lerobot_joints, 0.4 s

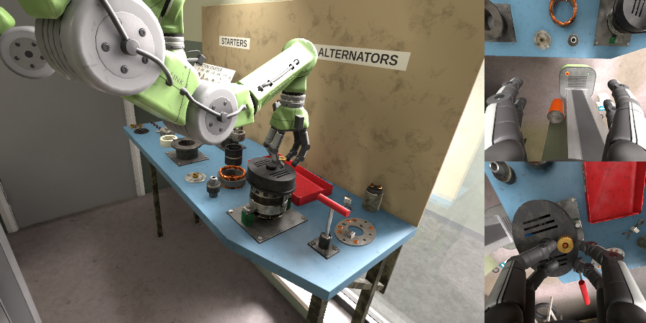R joints -15 19 23 66 128 138 158, 561 -68 188, 0 1 -100, 97 -26 0, 24, tips 18 -20 147, 18 20 147, -18 19 147, -18 -19 147. L joints -8 -58 96 80 107 163 -155, 355 159 299, 0 0 -100, 0 -100 0, 126, tips 18 74 147, 18 -74 147, -18 -74 147, -18 74 147. Torso joints 833. Base. Camera 68 -541 500, 54 72 -43, 81 -58 4
{"right_j1.pos": -15.0, "right_j2.pos": 19.1, "right_j3.pos": 23.0, "right_j4.pos": 66.0, "right_j5.pos": 127.8, "right_j6.pos": 138.0, "right_j7.pos": 157.6, "right_grip.pos": 19, "right_thumb_x.pos": 18.4, "right_thumb_y.pos": -19.8, "right_thumb_z.pos": 146.6, "right_index_x.pos": 18.4, "right_index_y.pos": 20.1, "right_index_z.pos": 146.8, "right_middle_x.pos": -18.4, "right_middle_y.pos": 19.1, "right_middle_z.pos": 146.6, "right_ring_x.pos": -18.4, "right_ring_y.pos": -19.1, "right_ring_z.pos": 146.6, "left_j1.pos": -8.2, "left_j2.pos": -58.1, "left_j3.pos": 96.2, "left_j4.pos": 79.8, "left_j5.pos": 106.5, "left_j6.pos": 163.1, "left_j7.pos": -155.3, "left_grip.pos": 100, "left_thumb_x.pos": 18.4, "left_thumb_y.pos": 74.0, "left_thumb_z.pos": 146.6, "left_index_x.pos": 18.4, "left_index_y.pos": -74.1, "left_index_z.pos": 146.5, "left_middle_x.pos": -18.4, "left_middle_y.pos": -74.1, "left_middle_z.pos": 146.5, "left_ring_x.pos": -18.4, "left_ring_y.pos": 74.1, "left_ring_z.pos": 146.5, "t1.pos": 832.7, "forward.pos": 0.0, "left.pos": 0.0, "turn_left.pos": 0.0}

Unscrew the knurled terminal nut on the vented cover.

{"right_j1.pos": -15.0, "right_j2.pos": 19.0, "right_j3.pos": 22.9, "right_j4.pos": 66.1, "right_j5.pos": 127.8, "right_j6.pos": 137.8, "right_j7.pos": 157.8, "right_grip.pos": 3, "right_thumb_x.pos": 18.4, "right_thumb_y.pos": 9.7, "right_thumb_z.pos": 131.7, "right_index_x.pos": 18.4, "right_index_y.pos": -20.8, "right_index_z.pos": 122.5, "right_middle_x.pos": -18.4, "right_middle_y.pos": -20.7, "right_middle_z.pos": 123.1, "right_ring_x.pos": -18.4, "right_ring_y.pos": 20.7, "right_ring_z.pos": 123.1, "left_j1.pos": -8.2, "left_j2.pos": -58.2, "left_j3.pos": 96.3, "left_j4.pos": 79.8, "left_j5.pos": 106.5, "left_j6.pos": 163.1, "left_j7.pos": -155.3, "left_grip.pos": 100, "left_thumb_x.pos": 18.4, "left_thumb_y.pos": 74.0, "left_thumb_z.pos": 146.6, "left_index_x.pos": 18.4, "left_index_y.pos": -74.1, "left_index_z.pos": 146.5, "left_middle_x.pos": -18.4, "left_middle_y.pos": -74.1, "left_middle_z.pos": 146.5, "left_ring_x.pos": -18.4, "left_ring_y.pos": 74.1, "left_ring_z.pos": 146.5, "t1.pos": 832.6, "forward.pos": 0.0, "left.pos": 0.1, "turn_left.pos": 0.0}
